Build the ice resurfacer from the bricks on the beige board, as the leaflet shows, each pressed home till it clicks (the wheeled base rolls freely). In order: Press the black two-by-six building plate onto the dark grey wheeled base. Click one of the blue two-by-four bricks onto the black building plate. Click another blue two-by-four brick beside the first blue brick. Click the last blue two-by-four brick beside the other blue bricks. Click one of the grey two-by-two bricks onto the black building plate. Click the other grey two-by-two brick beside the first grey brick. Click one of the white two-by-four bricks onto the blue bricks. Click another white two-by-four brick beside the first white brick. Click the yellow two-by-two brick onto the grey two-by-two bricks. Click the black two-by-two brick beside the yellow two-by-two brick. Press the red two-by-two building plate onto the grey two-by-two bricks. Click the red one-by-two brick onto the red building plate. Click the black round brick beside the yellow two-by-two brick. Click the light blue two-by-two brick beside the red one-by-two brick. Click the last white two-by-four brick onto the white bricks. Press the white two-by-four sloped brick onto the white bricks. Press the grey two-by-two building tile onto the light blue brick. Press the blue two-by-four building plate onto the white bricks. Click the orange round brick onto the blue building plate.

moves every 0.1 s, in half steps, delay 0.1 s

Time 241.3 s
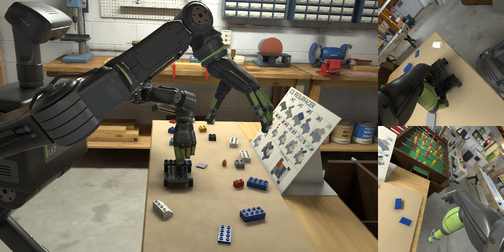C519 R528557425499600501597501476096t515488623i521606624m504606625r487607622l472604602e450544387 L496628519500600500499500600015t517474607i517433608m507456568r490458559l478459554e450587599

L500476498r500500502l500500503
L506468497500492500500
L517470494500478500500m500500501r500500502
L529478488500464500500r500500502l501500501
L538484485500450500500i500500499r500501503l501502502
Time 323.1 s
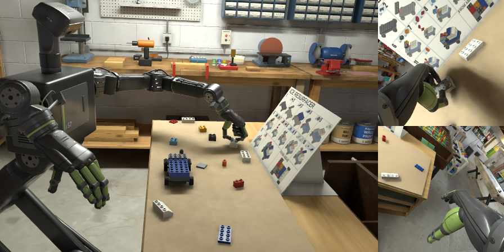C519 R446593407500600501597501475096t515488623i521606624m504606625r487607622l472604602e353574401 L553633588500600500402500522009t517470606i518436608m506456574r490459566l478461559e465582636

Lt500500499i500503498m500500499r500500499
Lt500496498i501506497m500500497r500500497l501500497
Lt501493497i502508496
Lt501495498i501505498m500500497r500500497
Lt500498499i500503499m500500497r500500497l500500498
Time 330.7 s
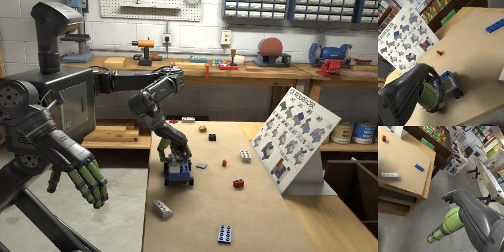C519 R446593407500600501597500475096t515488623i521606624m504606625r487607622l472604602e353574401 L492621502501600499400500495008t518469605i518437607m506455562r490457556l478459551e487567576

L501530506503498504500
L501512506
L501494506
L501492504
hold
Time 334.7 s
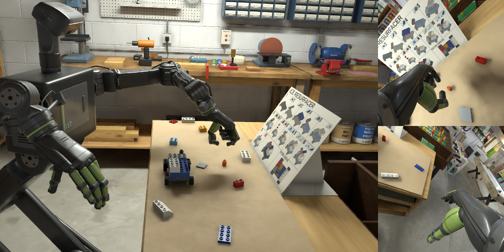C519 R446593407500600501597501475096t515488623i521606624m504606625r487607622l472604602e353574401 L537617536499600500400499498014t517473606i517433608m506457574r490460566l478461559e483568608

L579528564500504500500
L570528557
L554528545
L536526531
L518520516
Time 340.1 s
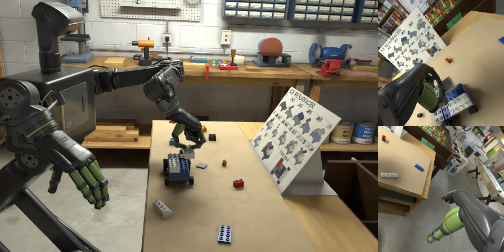C519 R446593407500600501597501476096t515488623i521606624m504606625r487607622l472604602e353574401 L502609504500600500400500493008t518470607i518438608m507455563r490457556l478458551e486560580

L491512495m500500501l501500501
Lr500500501
Lm500501502l501501501
hold
hold
hold
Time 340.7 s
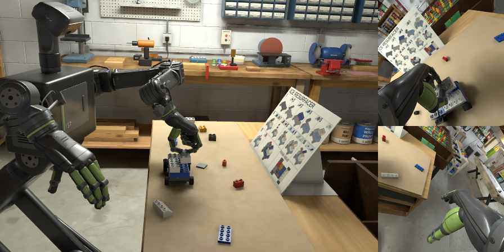C519 R446593407500600501597501476096t515488623i521606624m504606625r487607622l472604602e353574401 L500612502500600500400500493008t518470607i518438608m507456565r490457557l479459552e486561578

hold
hold
L498498502
hold
hold
hold
hold
L498500502
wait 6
L501500506499502504500
L503504508497504506500
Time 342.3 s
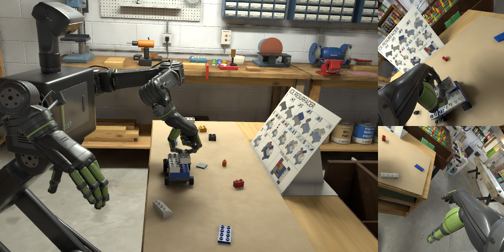C519 R446593407500600501597501475096t515488623i521606624m504606625r487607622l472604602e353574401 L500612502499600500400499493008t518470607i518438608m507456565r490457557l479459552e486561578

L503514508
L501522504500500502500
L498522502
L496518501
L496514503
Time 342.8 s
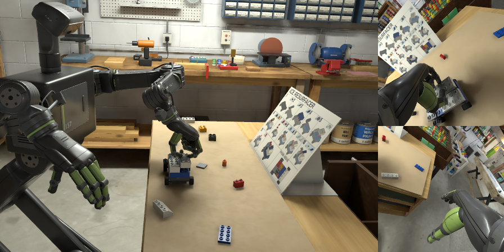C519 R446593407500600501597501476096t515488623i521606624m504606625r487607622l472604602e353574401 L501617503496600499400496494008t518470607i518438608m507456565r490457557l479459552e487564579

L496510503
L498508502
L498506502
hold
Lt499496498i501506498l500500501
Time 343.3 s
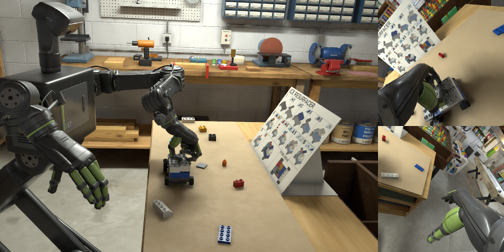C519 R446593407500600501597501475096t515488623i521606624m504606625r487607622l472604602e353574401 L500619503497600499400496494008t518470607i518438608m507456565r490457557l479459552e487566579

Lt499495497m500500499
Lt499494497i501507497m500499499r500500499l500499500
Lt500493497i502508497m500499498l500499499
Lt500493496i502509496
Lt500492496i502510496l500500499
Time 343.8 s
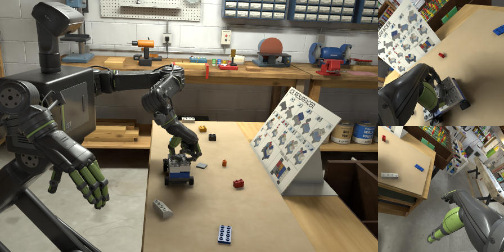C519 R446593407500600501597501475096t515488623i521606624m504606625r487607622l472604602e353574401 L500619503497600499400497494008t518470607i518438608m507455563r490457557l478458552e487566579

hold
L498502502
L498510502r500499499
L498518502
L497526504
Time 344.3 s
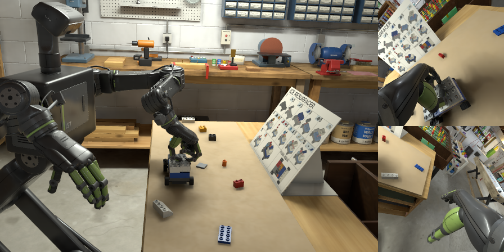C519 R446593407500600501597501475096t515488623i521606624m504606625r487607622l472604602e353574401 L500619503497600499400497494008t518470607i518438608m507455563r490457556l478458551e487566579

L499530504
L499530504e499506496
Re500500500 L499524504
L499512504
L499500504
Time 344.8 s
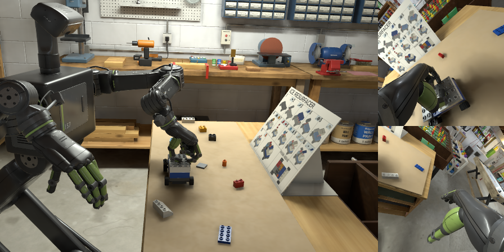C519 R446593407500600501597500475096t515488623i521606624m504606625r487607622l472604602e353574401 L500620503498600498400498494008t518469606i518438608m507455563r490457556l478458551e487566579

L499496504
hold
hold
Lt500494497i501506497
Lt500498499i500502499
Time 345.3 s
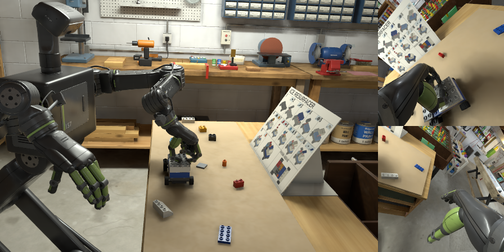C519 R446593407500600501597501475096t515488623i521606624m504606625r487607622l472604602e353574401 L500620503497600499400496494008t518470607i518438609m507455563r490457556l478458551e487565579

Lt500501500i500499500
L498496500t500504501i500497500
Lt500504500i500496500
L498498502t500502500
Lt500501500
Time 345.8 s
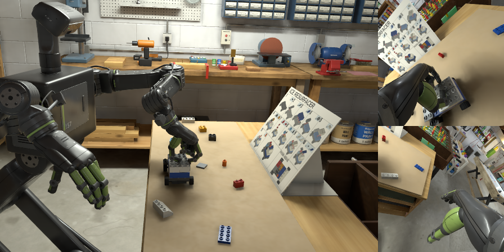C519 R446593407500600501597501475096t515488623i521606624m504606625r487607622l472604602e353574401 L500620503496600499400496494012t518472607i518435608m507455563r490457556l478458551e487565579

Lt500501500
L498496502
L498490502499500496500t500502500
L498482502501500492500i500499500m500501502r500501501l500501501
L496486503t499500500m500501505r500500503
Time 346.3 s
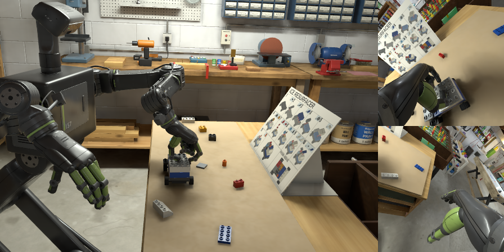C519 R446593407500600501597501475096t515488623i521606624m504606625r487607622l472604602e353574401 L500619503498600499400498494014t518473607i518434608m507455563r490457556l478458551e487565579

Lm500502507r500501504l501502505
Li499500499m500501507r500502507l501501504
L500498502t500499500m500500506
Lr500500503l501501503
Lr500500502
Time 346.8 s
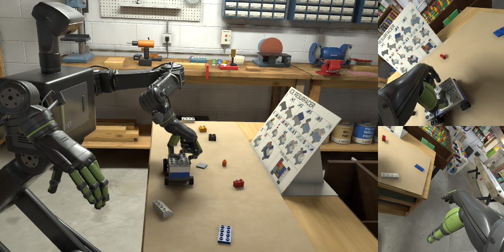C519 R446593407500600501597501475096t515488623i521606624m504606625r487607622l472604602e353574401 L500617503500600500400500494013t517473607i517434608m507457573r490459563l478460556e487564578

Lt500495500i500505500m500500501r500501503l500500503
Lr500501502
Li501505500
Li501505500l500500501
Li501505500
Lt500498500i500505500
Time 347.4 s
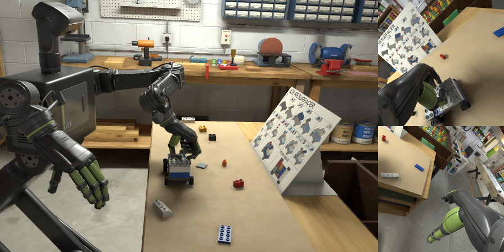C519 R446593407500600501597501475096t515488623i521606624m504606625r487607622l472604602e353574401 L500617503500600500400500494005t517468607i518439608m507457574r490460566l478461559e487564578

Lt500497500i500505500
Lt500496500i500505500
Li501505500
Lt500497500
Lt500497500
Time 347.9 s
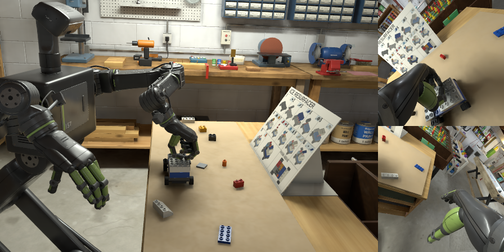C519 R446593407500600501597501475096t515488623i521606624m504606625r487607622l472604602e353574401 L500617503500600500400500494000t517464607i519447608m507457574r490460566l478461560e487564578

L500500502t500496500
L500502502t500495500
L500504502t500499499i500502499
L500506502t500498498i500503498m500500499r500500498l501500499
L498512502m500500497r500500497l501500497
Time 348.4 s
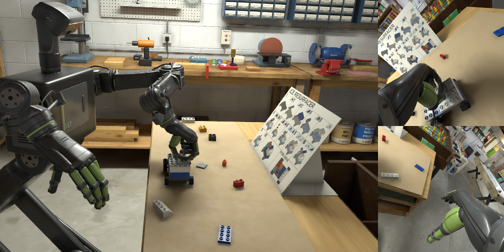C519 R446593407500600501597501475096t515488623i521606624m504606625r487607622l472604602e353574401 L500618503500600500400500494000t517460607i519448608m507457574r490460566l478461560e487564578

L498518502t501497498
L497522504t501496498i501503498m500500497r500500497
L497528504t501494497i501506497m500500497l500499498
L499536504t501492497i501507497m500500497r500500497l500500498
L499540504m500500497r500500497l500500498
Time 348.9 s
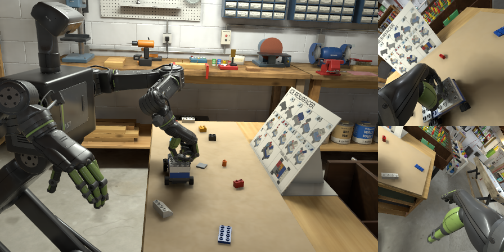C519 R446593407500600501597500475096t515488623i521606624m504606625r487607622l472604602e353574401 L500620503501600499400501494000t517460605i520449606m507457570r490460562l479461556e487566579

L497540504m500500497l500499498
L497536504m500500497r500499497l501499498
L497514504i500507499m500500497l500499498
L497494506l500499498
L499492504t501493498m500499498r499499498
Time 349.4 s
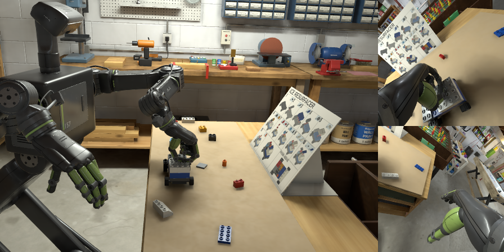C519 R446593407500600501597500475096t515488623i521606624m504606625r487607622l472604602e353574401 L501620503501600498400501494000t518459604i520449605m507456565r491459558l479459553e487566578

L498494502l500499499
Lt501493496i501507496m500499499r499499499
Lr500498499
hold
hold
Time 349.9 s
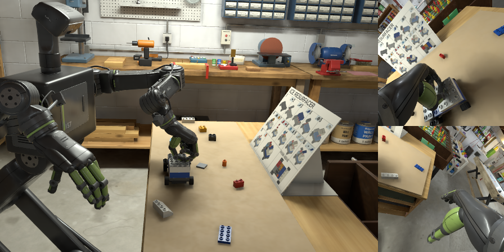C519 R446593407500600501597501475096t515488623i521606624m504606625r487607622l472604602e353574401 L500619503500600500400500494000t517460606i519450607m507455563r490457556l478458551e487566578

L500486502t501494496i501506496
L501474506t501501499i500498499m500501503r500501502l501501502
L503470526t500510500i498487500m500501507r500502506l501503504
L507474550t500512499i498482501r500502509l501502507
L511480581500498500500t500512501r500502507
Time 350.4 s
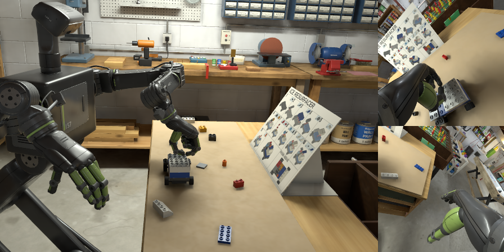C519 R446593407500600501597501475096t515488623i521606624m504606625r487607622l472604602e353574401 L501614506500600500400500494000t517465606i518442607m507456568r490459560l479460554e487564581

L516488605500496500500m499500505r500501505l500500503e487492599
L518496617500496500500i500499500l500500502
L516500617
L518502617500496500500
L518506619m500500501
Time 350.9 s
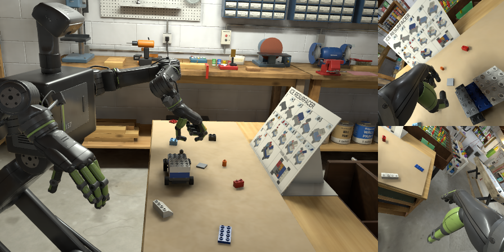C519 R446593407500600501597501476096t515488623i521606624m504606625r487607622l472604602e353574401 L506613534500600500400500492015t517474606i517432608m506457574r490460566l479461560e482564607

L518508617500496500500e443510602
L518508619
L518510617500496500500
L518514617
L520514616500496500500
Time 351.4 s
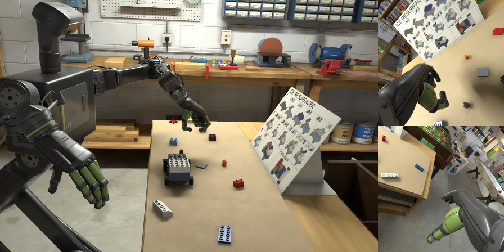C519 R446593407500600501597501475096t515488623i521606624m504606625r487607622l472604602e353574401 L511615566500600499401500488015t517474607i517432608m506457574r490460566l479461560e466568635

L520512618500496500500
L520514616500496500500
L517518615
L519520614502496500500
L519520612
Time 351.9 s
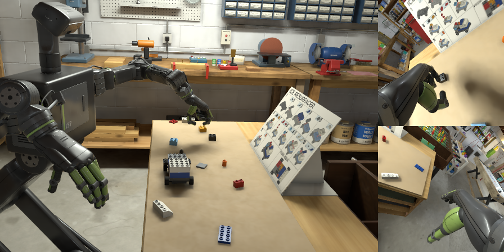C519 R446593407500600501597501475096t515488623i521606624m504606625r487607622l472604602e353574401 L516620597500600499401500485015t517474607i517432608m506457574r490460566l479461560e444573652

L518522607500496500500
L515526597
L513526581500496500500
L510524561
L507520537
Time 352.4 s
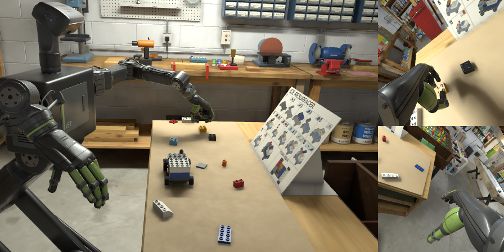C519 R446593407500600501597500475096t515488623i521606624m504606625r487607622l472604602e353574401 L521626623500600500402500482015t517474607i517432608m506457574r490460566l479461560e431575657

L504516518
L501508506
L500502500
hold
hold
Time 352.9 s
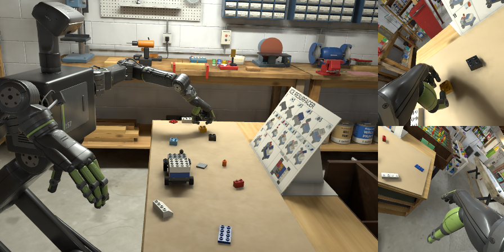C519 R446593407500600501597501475096t515488623i521606624m504606625r487607622l472604602e353574401 L521629626500600500402500482015t517474607i517432608m506457574r490460566l479461560e429575658

hold
hold
L502498498
L504498497
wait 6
L500510500500504500500
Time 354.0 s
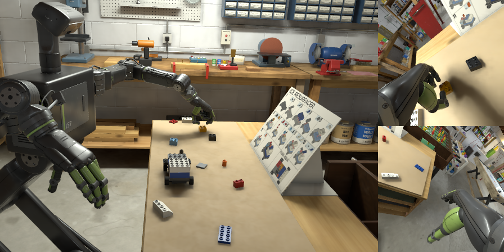C519 R446593407500600501597501475096t515488623i521606624m504606625r487607622l472604602e353574401 L522629626500600500402500482015t517474607i517432608m506457574r490460566l479461560e430575658

L500520500500506500500
L500518500
L500510500
hold
hold
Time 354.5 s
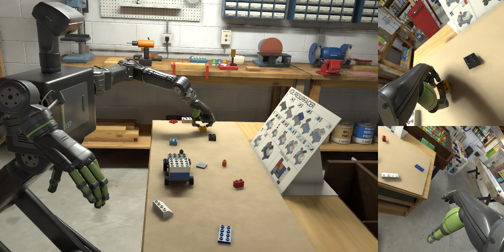C519 R446593407500600501597501475096t515488623i521606624m504606625r487607622l472604602e353574401 L522633626500600500401500484015t517474607i517432608m506457574r490460566l479461560e430575658

Li500501500
hold
Lt500495500i500505500
hold
Li500501500
Lt500500499i500502499
Lt500498498i501505498m500500498r500500498l500500499
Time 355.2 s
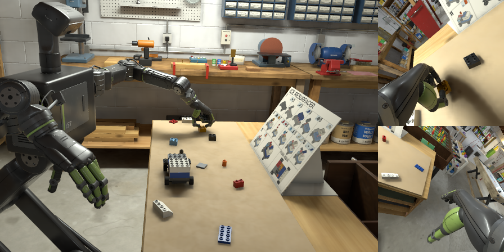C519 R446593407500600501597501475096t515488623i521606624m504606625r487607622l472604602e353574401 L522633626500600500401500484010t517470607i517435608m506457574r490460566l479461560e429575658

Lt500495498i501508497m500500497r500500497l500500497
Lt500497500i500504500m500500501r499500500l500501500
Lt500499500i500501500m500500502r500500501l500500501
Lt501496498i501504498m500500499r500499500l501500500
Lt501494497i501507497m500500497r500500497l501500497
Lt501493497i501507497m500500497r500500497l501500497
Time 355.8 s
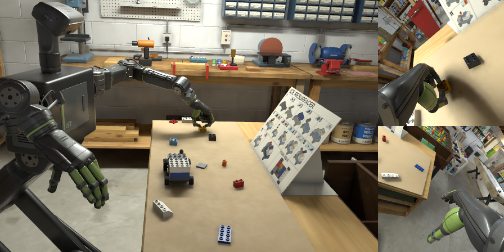C519 R446593407500600501597501475096t515488623i521606624m504606625r487607622l472604602e353574401 L522633626500600500401500484008t517469606i518438608m506457573r490460565l479461559e429575658

Lm500500497r500500497
Lt501492496i502509496m500500497r500500497l501500498
Lm500500497l500500498
Lm500500497r500500497l500500498
L502498498t500496498i500505498m500500497l500500498
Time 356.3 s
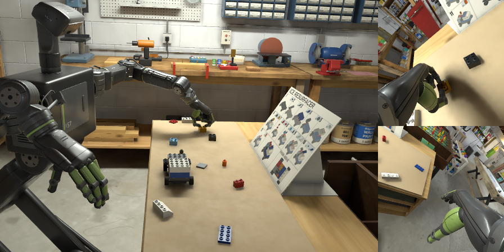C519 R446593407500600501597501475096t515488623i521606624m504606625r487607622l472604602e353574401 L522633626500600500401500484007t518469606i518438608m506457568r490460561l479461555e429575658

L502484498i500504498m500500497r500499498l500499498
L502468498m500499498
L499456496t500497499r500498499
L496450486i501505498m500499500l500499500
L490452455500502500500
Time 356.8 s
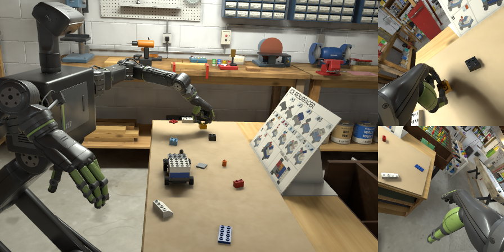C519 R446593407500600501597501475096t515488623i521606624m504606625r487607622l472604602e353574401 L522627626500600500401500484008t518469606i518437608m506456564r490459558l479460552e429575658

L485456421t500496498r499499500
L482464395500502500500r499499499
L478470384500502500500t500495497i501506497m500500499l500499499
L478474378500504500500t500494497
L476476380t500493497i501507497r500499499
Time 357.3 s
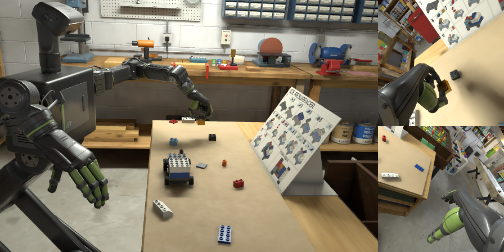C519 R446593407500600501597501475096t515488623i521606624m504606625r487607622l472604602e353574401 L517616604500600500401500486008t518469607i518438608m506456564r490457557l478459552e437574655

L476480380500502502500i501508496m500499499e578470453
L478480378500502500500t501492496i502509496e584460446
L478480378500502500500r500500499e588466432
L474488378500502502500l500500499e588476420
L476486378500504502500e583474412
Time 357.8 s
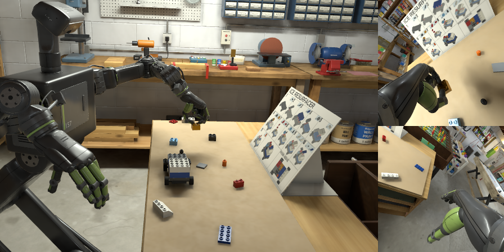C519 R446593407499600501597501475096t515488623i521606624m504606625r487607622l472604602e353574401 L511611571501600500401501488008t518469607i518438608m506455563r490457556l478458551e459568642

L475488376500504500500e579476399
L476490378e572480387
L476494378498502500500e561482383
L476496382498504500500e549486381
L477500390e537492388
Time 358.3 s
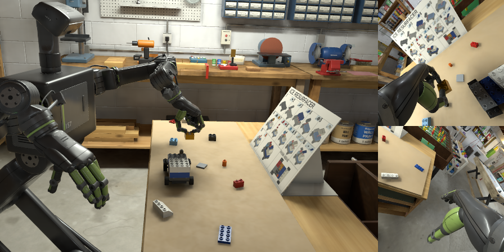C519 R446593407500600501597501475096t515488623i521606624m504606625r487607622l472604602e353574401 L504609538500600500400500490008t518469607i518438608m506455563r490457556l478458551e479562614

L480506410e525498402
L485512431500502500500e515498427
L490514459e508504453
L495512480t500494498i501507497
L497508494t499496498i500505497
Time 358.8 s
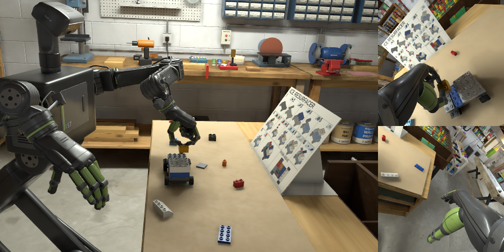C519 R446594407499600501597501475096t515488623i521606624m504606625r487607622l472604602e353574401 L499611516500600501400500492008t518469607i518438608m506455563r490457556l478458551e486561591

Lt500496498m500501501r500500501l501501501
Li501505498
Lm500501502r500501502l501501502
hold
Li501505497
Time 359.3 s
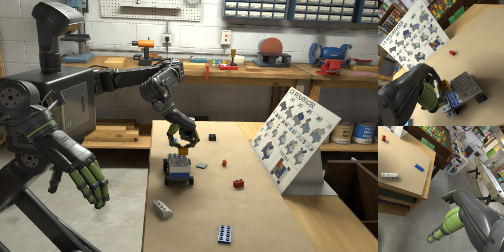C519 R446593407500600501597501476096t515488623i521606624m504606625r487607622l472604602e353574401 L499612515500600500400500492008t518469607i518438608m506456564r490457557l478459552e486562590

L499498504t500495498m500500499r500500499l500499500
Lr500499499l500499499
L499496504i501506497m500499499
Lr500499499
Lm500499499
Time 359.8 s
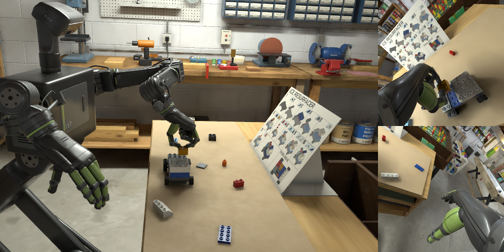C519 R446593407500600501597501475096t515488623i521606624m504606625r487607622l472604602e353574401 L499612515500600500400500493008t518469607i518438608m506456564r490457557l478458552e486562590

Ll500500499
Lt500494497
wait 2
Li501507497
hold
Lt500493497
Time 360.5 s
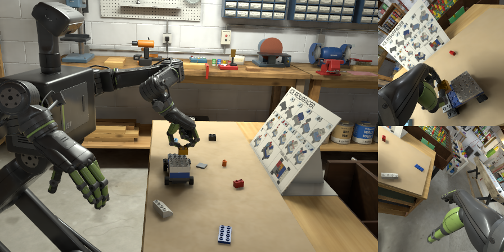C519 R446593407500600501597501475096t515488623i521606624m504606625r487607622l472604602e353574401 L499612515500600500400500493008t518469607i518438608m506455563r490457556l478458551e486562590

hold
hold
L501510504498500500500
L501522504496502503500i501508496
L500522502
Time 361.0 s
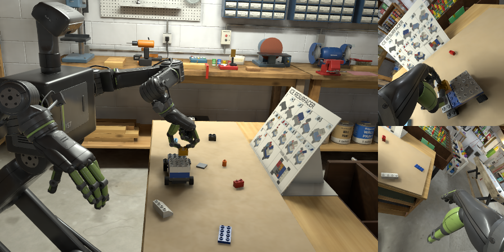C519 R446593407500600501597501475096t515488623i521606624m504606625r487607622l472604602e353574401 L499614515500600499400500493008t517469607i518438608m506455563r490457556l478458551e486562590

L500516502t500492496
L500510500
L498508500
L498508500i502509496
L498506500
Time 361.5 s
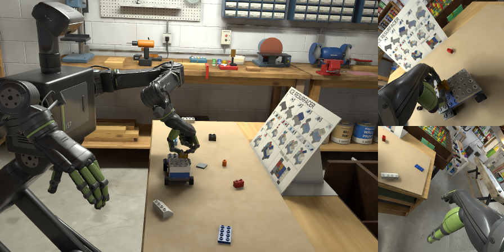C519 R446593407500600501597501476096t515488623i521606624m504606625r487607622l472604602e353574401 L499618515499600499400499493008t517469607i518438608m506455563r490457556l478458551e486565591

L500506502
L500506502
L498504502
hold
hold
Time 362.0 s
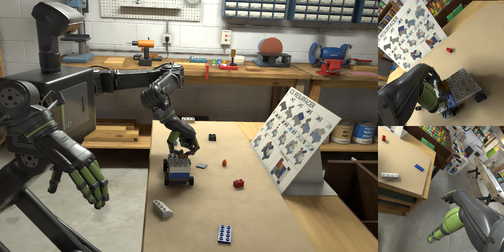C519 R446593407500600501597501475096t515488623i521606624m504606625r487607622l472604602e353574401 L499619515499600499400499493008t518469607i518438609m506455563r490457556l478458551e486566590

L498502502
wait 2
L498510502
L498518502
L499524504
L499526504
hold
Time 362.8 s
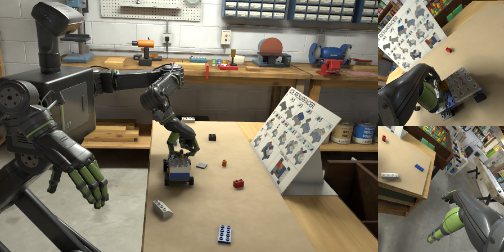C519 R446593407500600501597500475096t515488623i521606624m504606625r487607622l472604602e353574401 L499620514500600498400500493008t518469606i518438608m506455563r490457556l478458551e486567590

hold
L501508504
L501496504
L500494502
L498496502
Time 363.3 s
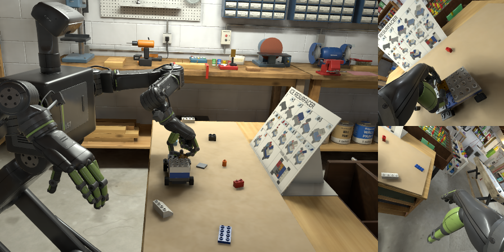C519 R446593407500600501597501475096t515488623i521606624m504606625r487607622l472604602e353574401 L499620515499600498400499493008t518469607i518438608m506455563r490457556l478458551e486567591

hold
hold
hold
hold
hold
